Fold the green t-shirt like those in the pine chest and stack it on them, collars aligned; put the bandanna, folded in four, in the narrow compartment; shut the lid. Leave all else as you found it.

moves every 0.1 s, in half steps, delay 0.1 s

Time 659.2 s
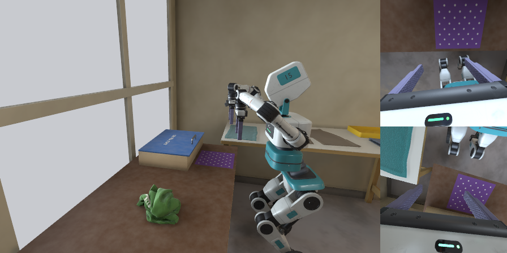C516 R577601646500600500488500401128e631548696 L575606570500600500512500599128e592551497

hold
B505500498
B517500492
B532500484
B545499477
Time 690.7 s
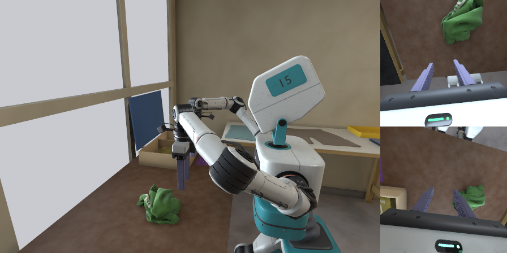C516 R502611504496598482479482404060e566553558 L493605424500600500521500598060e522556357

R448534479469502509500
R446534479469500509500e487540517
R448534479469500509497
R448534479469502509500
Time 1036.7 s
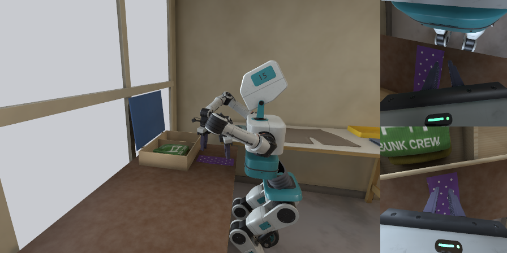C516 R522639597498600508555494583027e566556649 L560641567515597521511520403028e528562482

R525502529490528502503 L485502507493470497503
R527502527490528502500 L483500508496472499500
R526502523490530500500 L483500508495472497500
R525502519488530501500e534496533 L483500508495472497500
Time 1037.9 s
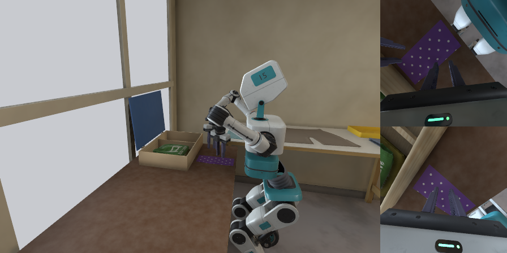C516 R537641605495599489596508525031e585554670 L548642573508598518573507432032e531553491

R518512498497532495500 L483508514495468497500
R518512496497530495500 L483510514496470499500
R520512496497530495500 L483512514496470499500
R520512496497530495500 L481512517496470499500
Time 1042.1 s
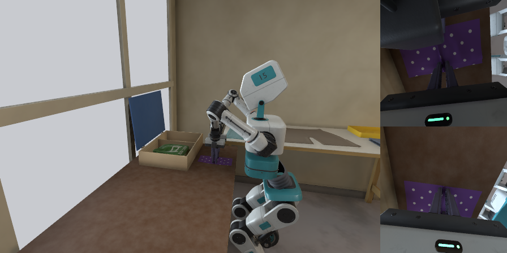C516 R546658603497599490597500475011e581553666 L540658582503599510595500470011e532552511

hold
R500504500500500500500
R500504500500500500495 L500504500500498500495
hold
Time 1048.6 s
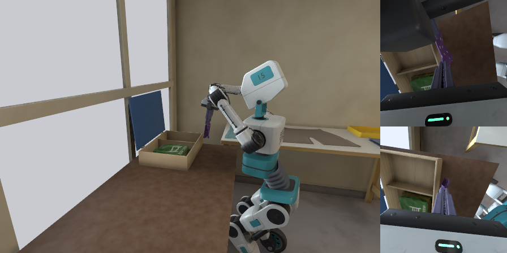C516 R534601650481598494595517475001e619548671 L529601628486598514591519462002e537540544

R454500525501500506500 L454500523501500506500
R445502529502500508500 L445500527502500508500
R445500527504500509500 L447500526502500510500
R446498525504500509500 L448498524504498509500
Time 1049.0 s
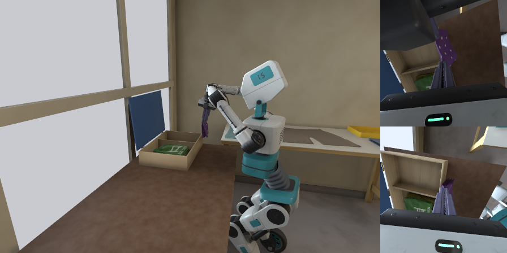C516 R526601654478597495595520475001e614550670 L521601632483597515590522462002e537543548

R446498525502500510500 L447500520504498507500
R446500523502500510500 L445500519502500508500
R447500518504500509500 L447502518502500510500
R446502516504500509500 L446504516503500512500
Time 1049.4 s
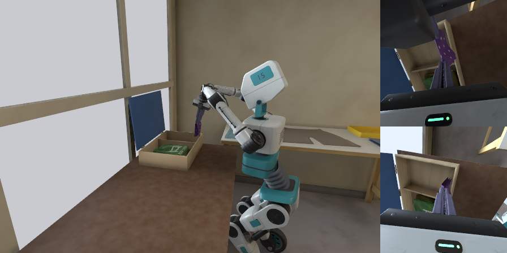C516 R513601660471596496593528476002e605553667 L508601638476596517588528463002e536548553

R448506516503500512500 L446506514503500512500
R448514516503500514500 L448512514503500514500
R448518516505500513500 L450518513503500514500
R448522514505500513500 L448522514503500514500
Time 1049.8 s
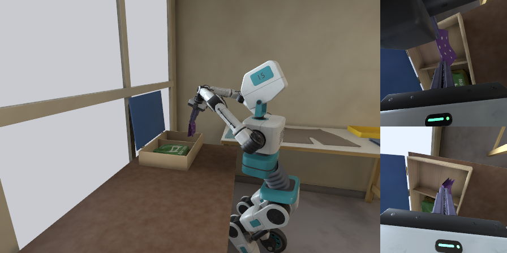C516 R503603662464593498591535477001e601555666 L497602640469593519586536464002e535550555

R448526514503500514500 L448526514505500513500
R450528513503500514500 L450528513505500513500
R450528513505500513500 L450528513503500512500
R450528513505502511500 L450530513503500512500
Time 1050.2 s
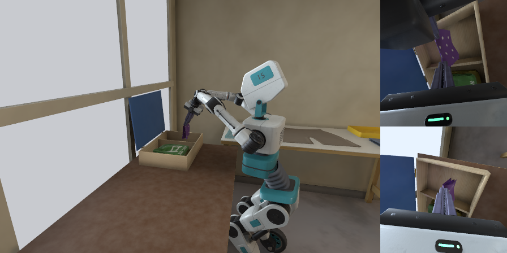C516 R490609665454589501587545478001e594561665 L485609644459589521582546465002e532556558

R450530515503502512500 L452532513503500512500
R452534513503500512500 L451532511503500512500
R452536513503500512500 L452536513505500511500
R452540513503500512500 L452540513505500511500
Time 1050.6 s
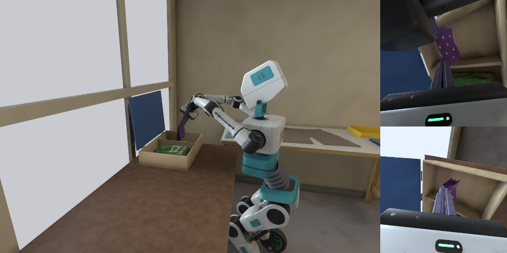C516 R480615668448585502583551479001e590566664 L475615646453585522578552465002e531560560

R456538512502500510500 L456538512502500510500e486538511
R473524508504500507500 L473524508501500506500
R491506504
hold
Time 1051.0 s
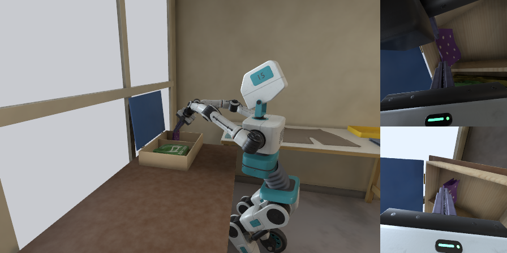C516 R471623670442582504580557480001e585572662 L466623649448582524575558467002e528567562

hold
R500502500
hold
hold
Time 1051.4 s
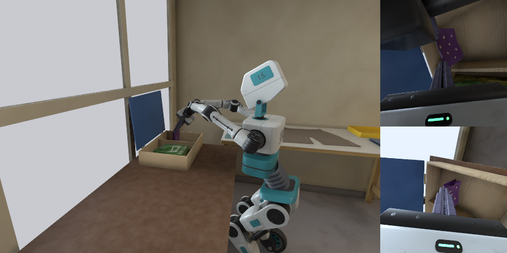C516 R471623670442581504579558480001e585572662 L466623648447581524574558467002e528567562

hold
hold
hold
hold
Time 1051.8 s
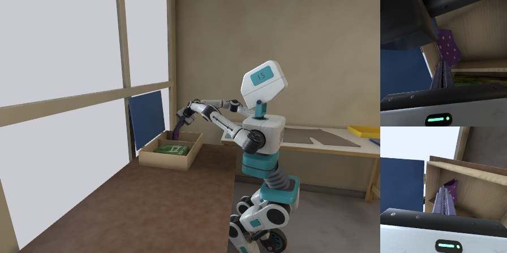C516 R471623670442581504579558480001e585572662 L466622648447581524574558467002e528567561

hold
hold
hold
hold
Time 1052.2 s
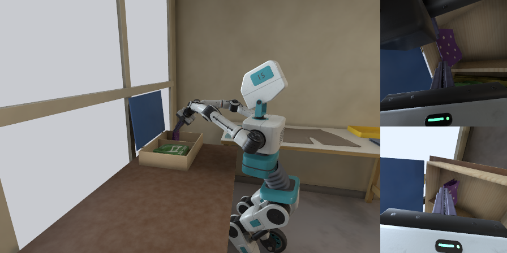C516 R471623670442581504579558480001e585572662 L466622648447581524574558467002e528567561

hold
hold
hold
hold
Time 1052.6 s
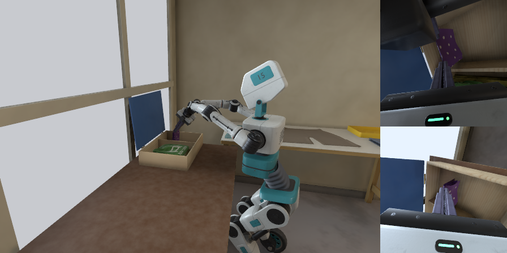C516 R471623670442581504579558480001e585572662 L466622648447581524574558467002e528567562

R502516502 L502518502
R507534503 L506534501
R516536500498500498500 L514536499500500498500
R525526494497500497500 L523526495499500496500
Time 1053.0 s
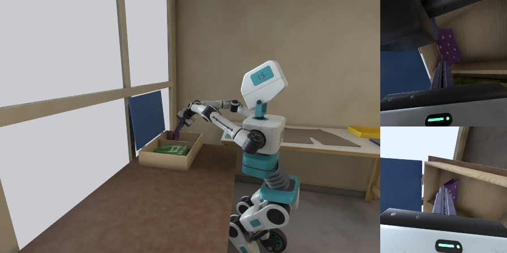C516 R472628670442581504579557480001e587573665 L467627649448582524574558467002e527567561

R527518494499500494500e514488509 L527518492499500496500
R523516493498500492500 L525514492497500495500
R521514493498500492500 L523514493496500493500
R521514495499500494500 L523514495498500492500
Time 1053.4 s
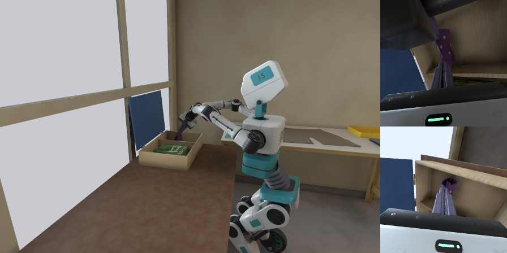C516 R477631669445584503581554479001e589572666 L472631647450583524576555466002e527566560

R523516495498500492500 L523518493498500492500
R525522494498500490500 L523522493498500490500
R527526494498500490500 L525526492498500490500
R527528494498500492500 L527528492496500491500
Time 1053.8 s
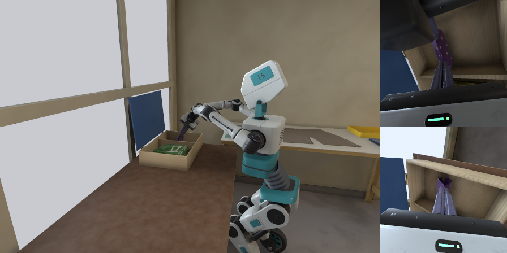C516 R483636668451587502585548478001e592571668 L478636646456587522580549465002e525566559

R527528492498500492500 L527530492496500493500
R525530492498500490500 L525530492498500492500
R523528495498500490500 L523526493498500492500
R523526495498500492500 L523524495498500492500
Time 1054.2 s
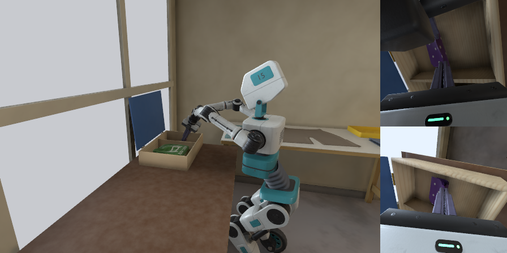C516 R488641666456590500587543478001e593572669 L483641645461590521582544465002e525567558

R523524495498500492500 L523524495498500492500
R521524495498500492500 L521524495498500492500
R521524495498500492500 L521524493496500493500
R523524495498500492500 L523526493496500493500
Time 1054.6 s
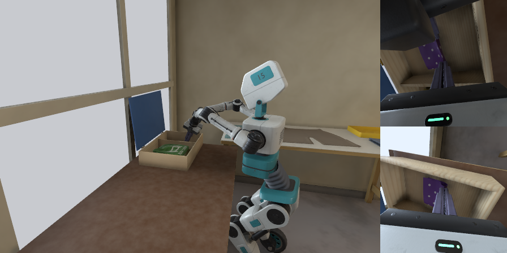C516 R493647665461592499590537477001e593573670 L488647643466592520585539464002e524569558

R529526491498500492500 L529528491498500492500
R529526491498500492500 L529526491498500492500
R520516496 L517514494499500494500
L506504499
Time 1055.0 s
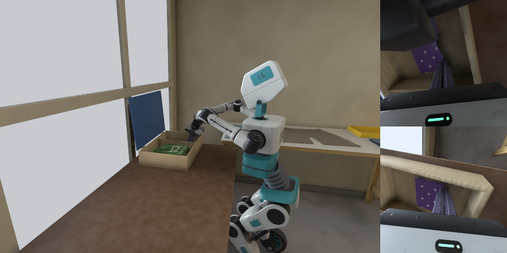C516 R500653663467594498592532477001e595573672 L495653642472594518587533463002e523570557

hold
hold
hold
hold
R502500500500500498510 L502500500500500500510
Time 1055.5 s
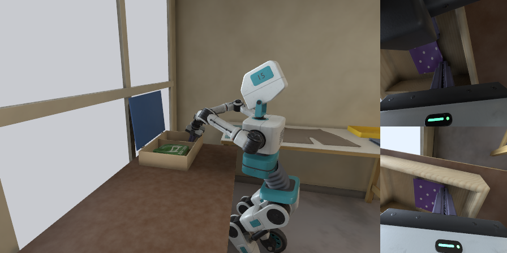C516 R500653663467594498592531477001e595573672 L495653642473595518587532463002e523570558

R504500499500500498513 L504500499500500500513
R504500499 L503498497
R506498499500500500520 L505498497500500500509
R506496499 L506498499
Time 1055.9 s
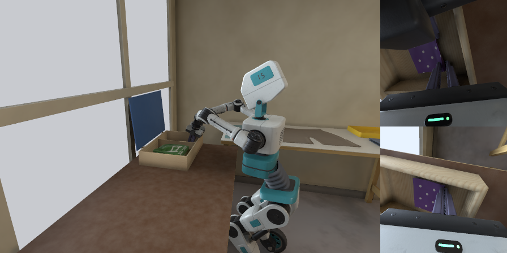C516 R501653663468595497592531477010e595573672 L496653641473595518587532463022e523570557

R508494498 L508494500
R512482497500500498500 L512480497500500498500
R514466497499500496500 L514466497499500496500
R511450495499500496500 L511452495499500496500
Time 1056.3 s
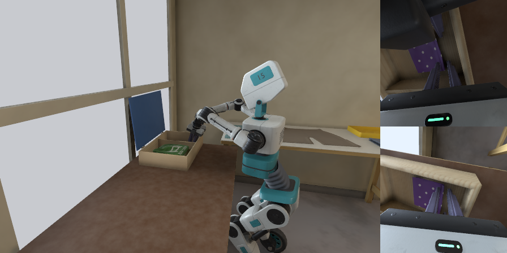C516 R503649663469595497593530477021e598571673 L498649641474595518588531463022e523567556

R509442496499500496500 L510442498499500496500
R506442499497500497500 L505440497498504498500
R502444500496500499503 L499444494498510500503
R498446502 L495446489500512500500
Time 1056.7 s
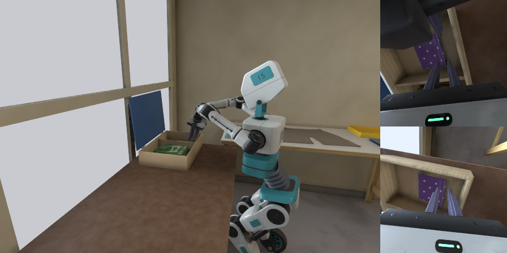C516 R505636662471596495593527476021e599566672 L499636640476595518587529460022e524562554

R497444503498498500504 L493444487500510500504
R497444503498498500500 L490444484500510502500
R495446505496500501500 L488446484500510502500
R497466503 L493468489500506500500
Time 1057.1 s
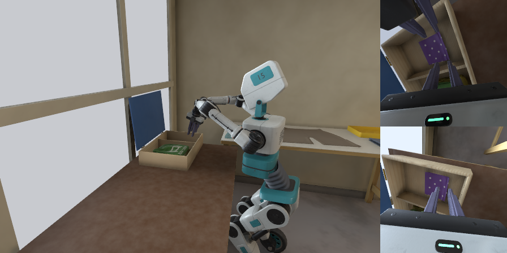C516 R504625663470595494593527476025e599564671 L498625637476595520583530454026e524558550

L497490497
hold
hold
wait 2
R505490493 L490490482500510508503
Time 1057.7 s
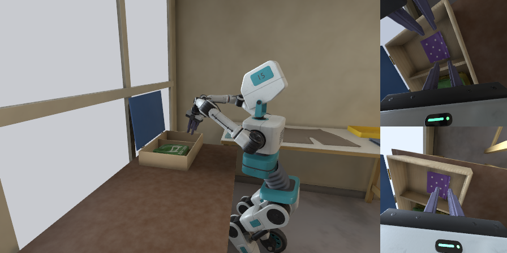C516 R504623663470595493593527476025e599563670 L497622636477595520583530453026e524557548

R509480484502500500500 L481480461498522519505
R512472479 L477474452499524521500e493464440
R512474481502500500503 L475478454498524519507e495468442
R512478481 L473478455498524519500e493478440
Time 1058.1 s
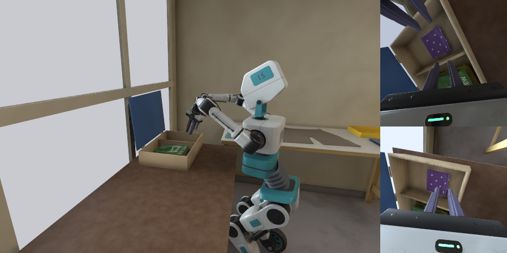C516 R505619660470595494593528476025e600560669 L494619629469592523572538442029e522552539

R512478479 L473478455499524521503
R512478479502500500500 L471476455499524521500
R510476479 L471478455497524521500
R509478477 L471478455498524519500
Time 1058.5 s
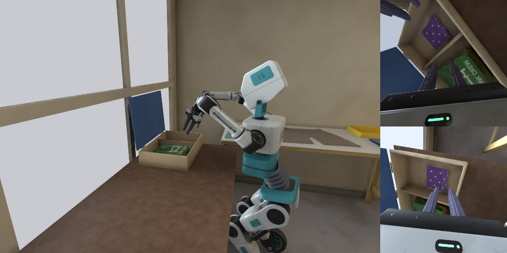C516 R508613655470595495593528477028e603556668 L487613618459586529551548429036e520547522

R509480477 L469478454498524519504
R509480475502502500500 L467478454499522521500
R509480475 L467478454497522521500
R509480475502500500500e505478485 L467478452495522522500
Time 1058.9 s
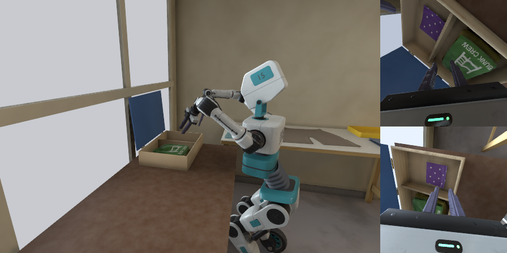C516 R510608650470595496593528476028e604552666 L480608608452580536529554421040e519548507

R506480474502500500500 L464478451495520524504
R506478474 L462478449495520524500
R508480472502500500500 L459478446493520524500e507514433
R507480470504500501500 L455478445493520524500e509518432
